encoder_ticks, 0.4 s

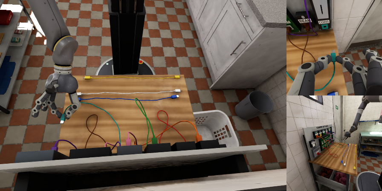R joints 60 67 19 111 -9 -37 77, 569 -340 895, 66 -18 -73, -28 -96 -2, 10, tips 0 -19 176, 30 95 176, 0 14 178, -30 95 176. Torso joints 966. Camera 862 -120 1565, -45 17 -88, 16 98 11
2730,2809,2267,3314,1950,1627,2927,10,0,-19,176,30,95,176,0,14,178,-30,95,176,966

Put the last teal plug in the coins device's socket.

2683,2867,2297,3153,1876,1761,2915,0,0,-1,168,30,95,176,0,-14,164,-30,95,176,966
